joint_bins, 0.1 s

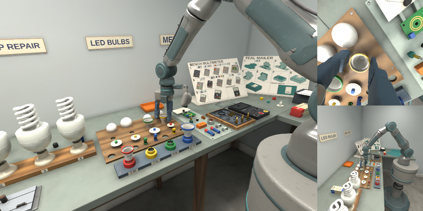R joints -14 39 102 0 39 -112, 570 130 28, 0 0 -100, -82 -58 0, 52. Torso joints 136. Base. Camera -42 502 385, 82 -43 -37, -48 -87 -6

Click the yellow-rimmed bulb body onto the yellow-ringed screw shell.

128 128 128 128 128 128 89 128 128 128 128
